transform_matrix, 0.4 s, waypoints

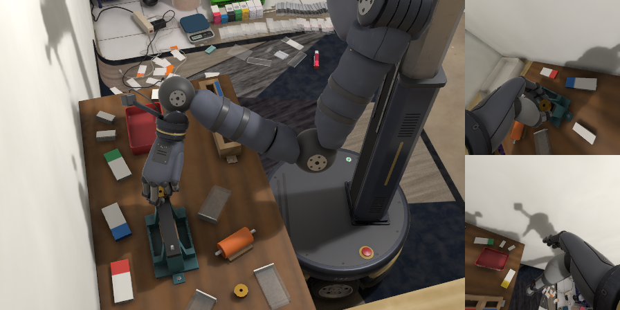R 542 5 403, 0 0 -100, 100 0 0, 96, tips 15 -12 123, 21 106 124, 4 106 125, -13 107 122, -28 104 102. L 513 365 111, 0 0 -100, -33 -95 0, 23, tips 16 -27 125, 24 -65 126, 6 -65 126, -10 -43 56, -22 -42 51. Camera 360 993 1029, 0 -62 -79, -100 1 -1
right matrix: 0.000 1.000 -0.001 0.542 1.000 0.000 0.001 0.005 0.001 -0.001 -1.000 0.403; gripper: 0.096; thumb: 0.015 -0.012 0.123; index: 0.021 0.106 0.124; middle: 0.004 0.106 0.125; ring: -0.013 0.107 0.122; little: -0.028 0.104 0.102
left matrix: 0.945 -0.326 -0.003 0.513 -0.326 -0.945 0.000 0.365 -0.003 0.002 -1.000 0.111; gripper: 0.023; thumb: 0.016 -0.027 0.125; index: 0.024 -0.065 0.126; middle: 0.006 -0.065 0.126; ring: -0.010 -0.043 0.056; little: -0.022 -0.042 0.051

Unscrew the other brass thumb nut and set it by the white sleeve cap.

right matrix: 0.000 1.000 0.000 0.542 1.000 0.000 0.000 0.006 0.000 0.000 -1.000 0.403
left matrix: 0.394 -0.919 -0.002 0.513 -0.919 -0.394 -0.001 0.365 0.000 0.002 -1.000 0.109; gripper: 0.034; thumb: 0.015 -0.022 0.125; index: 0.024 -0.071 0.125; middle: 0.006 -0.072 0.126; ring: -0.010 -0.042 0.058; little: -0.022 -0.042 0.054
